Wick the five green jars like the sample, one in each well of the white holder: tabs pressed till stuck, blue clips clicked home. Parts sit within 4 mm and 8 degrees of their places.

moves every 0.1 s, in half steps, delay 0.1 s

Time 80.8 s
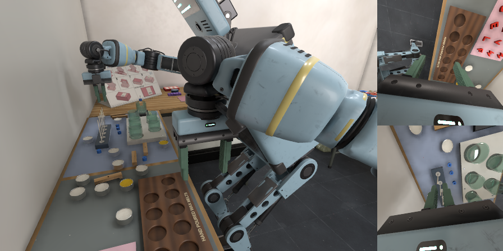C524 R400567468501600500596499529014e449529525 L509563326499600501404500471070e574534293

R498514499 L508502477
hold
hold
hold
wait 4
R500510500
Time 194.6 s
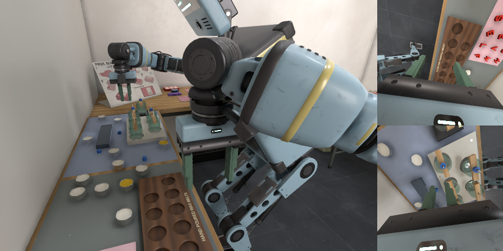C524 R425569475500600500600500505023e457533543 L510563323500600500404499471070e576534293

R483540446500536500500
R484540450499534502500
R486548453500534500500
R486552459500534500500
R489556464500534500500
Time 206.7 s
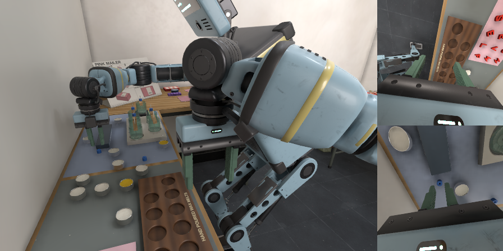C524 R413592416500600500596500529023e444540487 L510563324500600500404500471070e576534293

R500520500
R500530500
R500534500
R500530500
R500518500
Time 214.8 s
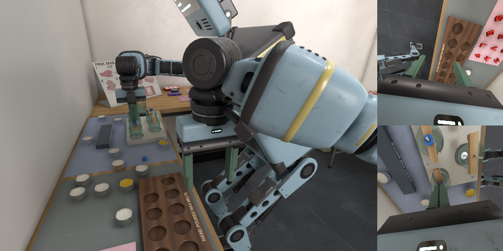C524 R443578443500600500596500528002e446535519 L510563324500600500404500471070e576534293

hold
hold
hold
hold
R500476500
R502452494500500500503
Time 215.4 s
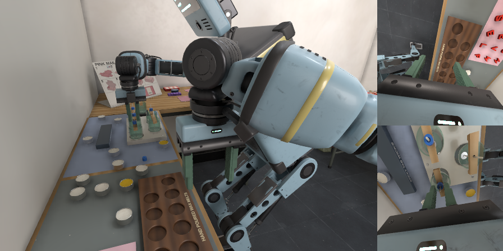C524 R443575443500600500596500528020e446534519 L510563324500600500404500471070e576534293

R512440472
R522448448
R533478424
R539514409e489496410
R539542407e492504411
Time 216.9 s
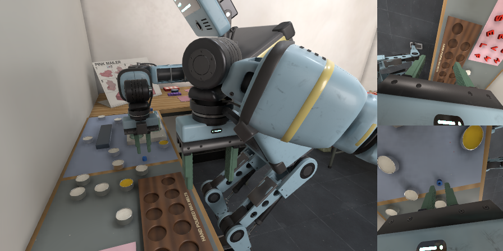C524 R460592403500600500596500529023e445540478 L510563324500600500404500471070e576534293

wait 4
R500508500
R498518499
R498530499
R501534498
R502526501
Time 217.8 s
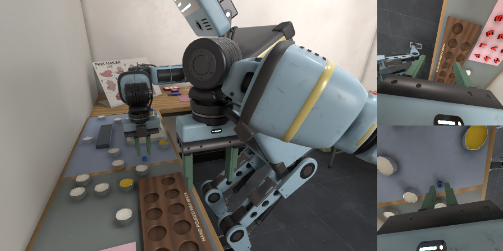C524 R460597402500600500596500529023e445543478 L510563324500600500404500471070e576534293

R500516500
R500508500
hold
hold
R500500500500500500484
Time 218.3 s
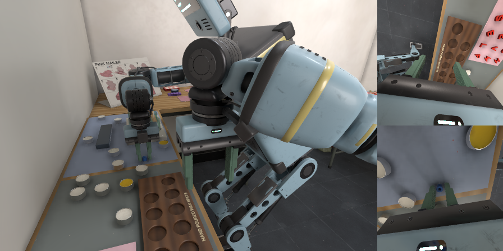C524 R460600402500600500596500529023e445544478 L510563324500600500404500471070e576534293

hold
hold
hold
R500496500
R500474500
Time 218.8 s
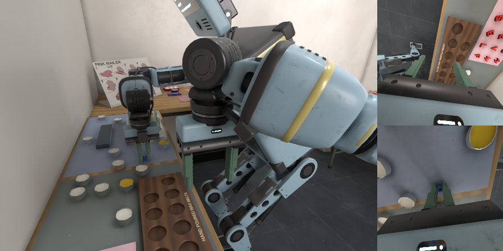C524 R460600402500600500596500529015e445544478 L510563324500600500404500471070e576534293

R499450502
R499428518
R500416539
R499418566
R501428583
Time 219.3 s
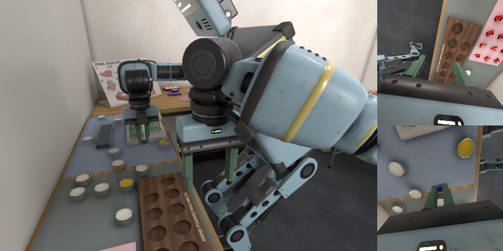C524 R460581410500600499596501529015e444534486 L510563323500600500404500471070e576534293

R502440596502502499500e498466584
R500448601e504468596
R502458604
R501466606
R500474610
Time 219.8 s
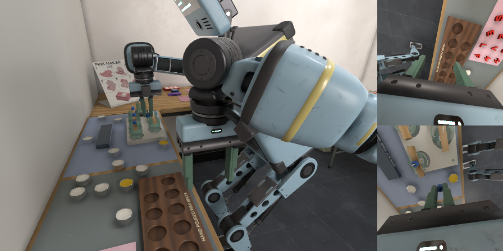C524 R460568437500600500596500528015e445528512 L510563324500600500404500471070e577534293

R500482610
R502500596
R502514579
R500522546
R499524518
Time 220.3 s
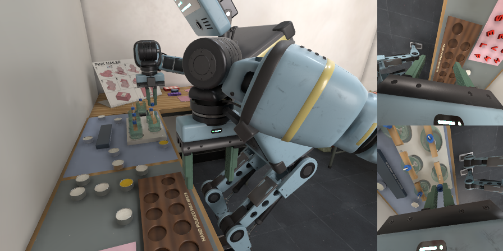C524 R460568460500600500596500528015e453531535 L510563324500600500404500471070e577534293

R499516502
hold
hold
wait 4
R498506501
R498514501
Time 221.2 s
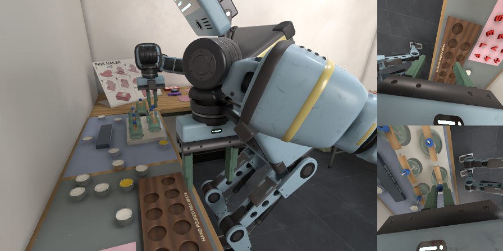C524 R460570460500600500596500528015e453532535 L510563324500600500404500471070e576534293

R498522499
R500526500e501506502
R500534500
R500536500
R500530500
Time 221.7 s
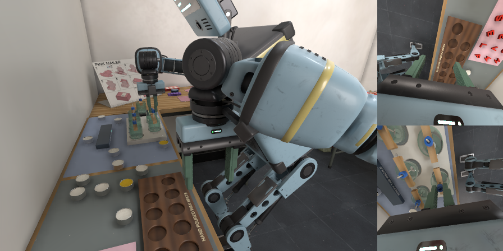C524 R460578460500600500596500528015e453536536 L510563324500600500404500471070e576534293

R500522500
R500514500
R500510500
hold
hold
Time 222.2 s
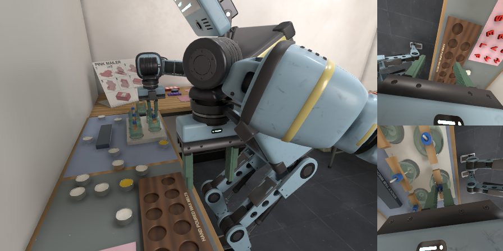C524 R459581460500600500596500528015e453537536 L510563324499600500404499471070e576534293

R498500499500500500500
hold
hold
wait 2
R500500500500500500510
R500500500500500500506
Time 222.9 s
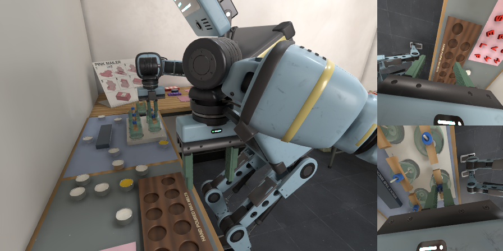C524 R459581460500600500596500528015e453537536 L510563324500600500404500471070e576534293

hold
hold
R500496500
R500486500499500504500
R500480500498500506500
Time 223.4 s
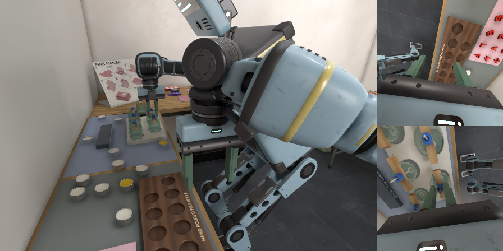C524 R459580460499600500596501528021e453537536 L510563324500600500404500471070e576534293

R501484502500500500500
R502490501501500496500
R500496500
hold
hold
R500500500501500498480
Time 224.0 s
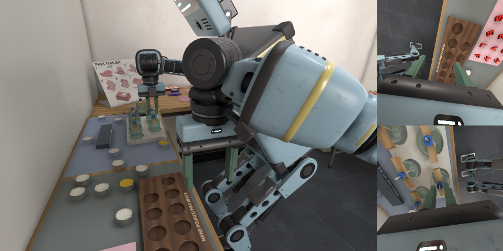C524 R459578460499600500596501528021e453536536 L510563324500600500404500471070e576534293

hold
hold
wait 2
R500504500
R500506500
R500504500
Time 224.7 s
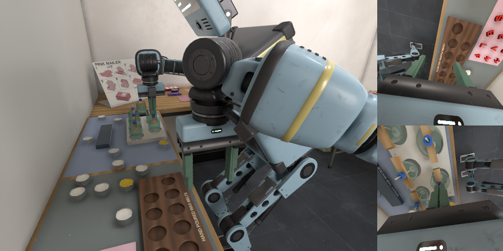C524 R459578460500600500596500528001e453536536 L510563324500600500404500471070e576534293

R500502500
hold
hold
hold
R500500500500500500519
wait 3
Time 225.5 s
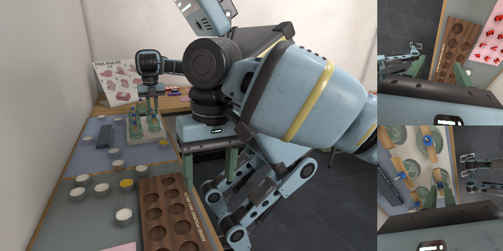C524 R459578460500600500596500528020e453536536 L510563324500600500404500471070e576534293

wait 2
R500498500499500504500
R498496499498500508500
R500498500499500502500
R502502501501500496500
hold
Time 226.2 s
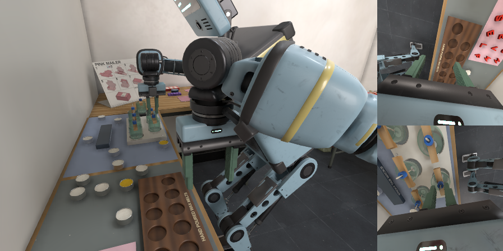C524 R459577460498600500596502528020e453536536 L510563324500600500404500471070e576534293

R500502500
hold
hold
R500498500499500502500
R498496499499500504500
R500498500500500500500
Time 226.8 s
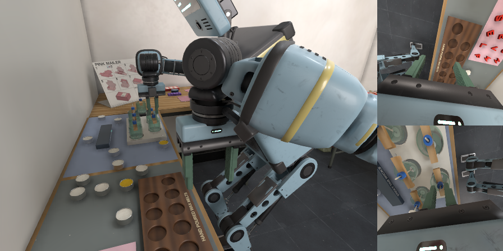C524 R459577460498600500596502528020e453536536 L510563324500600500404500471070e576534293

R502502501501500496500
hold
R500502500
hold
hold
R500500500500500500480
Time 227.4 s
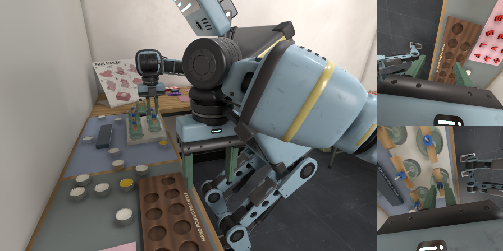C524 R460578460499600500596501528020e453536536 L510563324500600500404500471070e576534293

hold
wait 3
R500504500
R500506500
R500504500
R500502500
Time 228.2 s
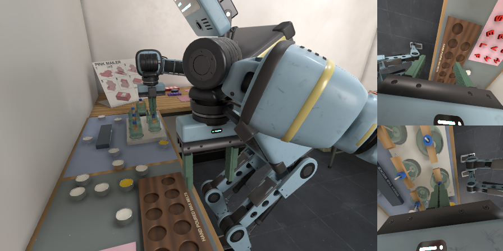C524 R460578460499600500596501528001e453536536 L510563324500600500404500471070e576534293

hold
hold
R500502500500500500519
hold
hold
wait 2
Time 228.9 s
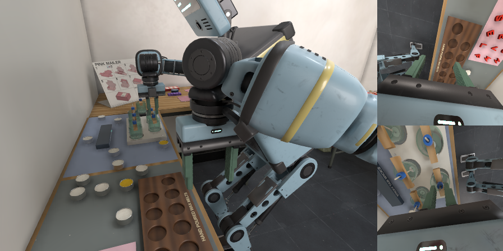C524 R460578460499600500596501528020e453536536 L510563324500600500404500471070e576534293

hold
R499478502501500498500
R498456506
R497444526
R494446552e531472547
R490458576
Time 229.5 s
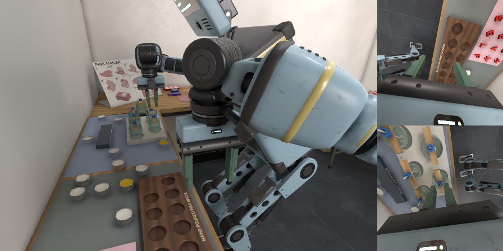C524 R459567466500600500596500528020e456531541 L510563323500600500404500471070e576534293

R489474590
R489486596
R488490598
R489494596
R490496594
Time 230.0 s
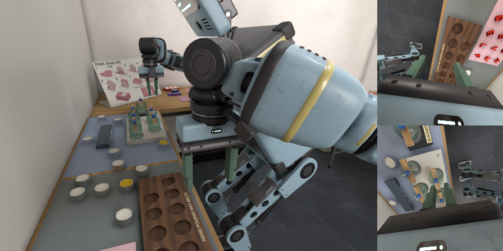C524 R456563492500600500596500528020e475533562 L510563324500600500404500471070e576534293

R492498587500498500500
R493500575
R493502556
R494502540
R497500520
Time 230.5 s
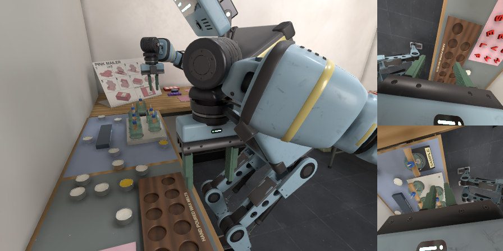C524 R454563510500600500596500529020e491535572 L510563324500600500404500471070e576534293

hold
hold
hold
hold
hold
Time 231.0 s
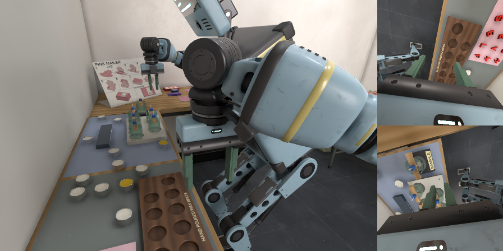C524 R454563510500600500596500529020e491535572 L510563324500600500404500471070e576534293

hold
hold
hold
hold
hold
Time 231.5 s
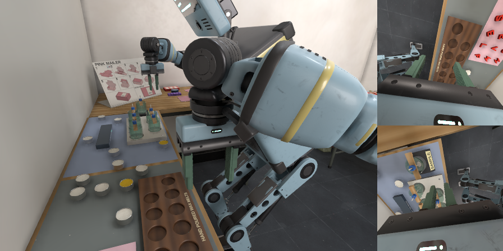C524 R454563510500600500596500529020e491535572 L510563324500600500404500471070e576534293

done
